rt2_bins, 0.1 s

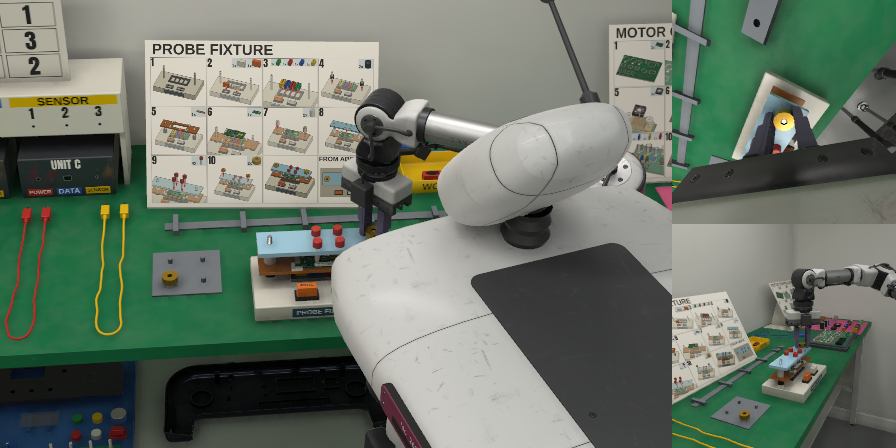R 681 -64 106, 0 0 -100, -91 -41 0, 25. Camera -642 568 1205, 74 -32 -60, -37 -93 3

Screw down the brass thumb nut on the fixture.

0 128 128 128 128 128 128 166
